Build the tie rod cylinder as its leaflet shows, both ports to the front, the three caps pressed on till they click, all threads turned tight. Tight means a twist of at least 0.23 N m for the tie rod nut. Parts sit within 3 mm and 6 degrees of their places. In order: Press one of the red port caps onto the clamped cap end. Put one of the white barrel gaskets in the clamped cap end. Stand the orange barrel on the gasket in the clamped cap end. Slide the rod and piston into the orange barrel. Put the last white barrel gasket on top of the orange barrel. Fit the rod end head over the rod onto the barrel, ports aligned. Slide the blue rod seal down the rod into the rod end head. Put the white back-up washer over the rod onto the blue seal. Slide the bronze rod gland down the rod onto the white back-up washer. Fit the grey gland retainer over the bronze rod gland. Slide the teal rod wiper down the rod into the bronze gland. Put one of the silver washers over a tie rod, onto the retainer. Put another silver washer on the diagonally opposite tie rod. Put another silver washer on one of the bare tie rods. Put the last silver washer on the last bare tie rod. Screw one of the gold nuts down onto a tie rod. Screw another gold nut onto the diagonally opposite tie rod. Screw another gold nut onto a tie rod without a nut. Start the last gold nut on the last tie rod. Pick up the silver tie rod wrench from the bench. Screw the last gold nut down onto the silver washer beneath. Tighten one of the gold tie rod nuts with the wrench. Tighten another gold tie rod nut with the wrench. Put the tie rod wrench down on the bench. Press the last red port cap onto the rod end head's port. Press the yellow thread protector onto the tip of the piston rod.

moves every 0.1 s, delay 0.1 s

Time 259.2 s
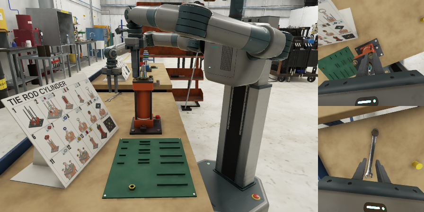C519 R420595606500600500595500470034e485504656 L472544495500600500530500595016e526486430

L501499500500519501500
L501499500500512501500
hold
hold
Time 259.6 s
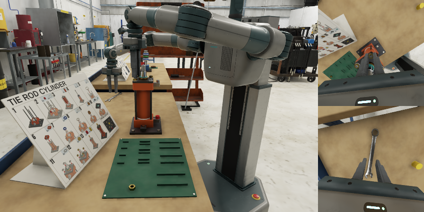C519 R420595606500600500595500470034e485504656 L472544495500600500546500589016e526487430

hold
hold
L501499500500500500510
L501499500500500500509
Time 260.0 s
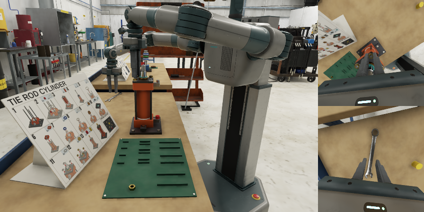C519 R420595606500600500595500470034e485504656 L472544495500600500547500589026e526487430

L501496500
L502482499
L502465498500499501506
L502450493500495501500
